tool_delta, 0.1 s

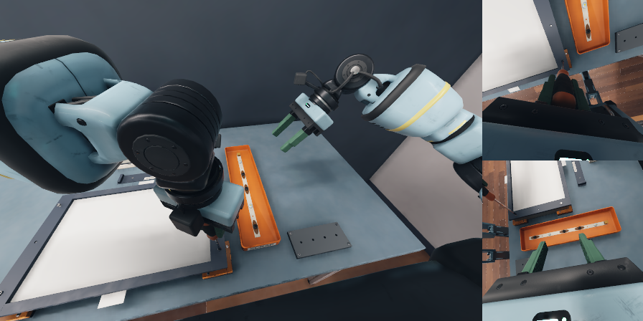R 112 277 364, -64 76 -11, -18 -1 98, 62. L -55 291 124, 0 100 1, 93 0 -36, 29. Base. Head -10 45. Camera 490, 0 70 71, 100 0 0

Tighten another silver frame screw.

R500500500500500500500 L502496502501499560471 B500500500
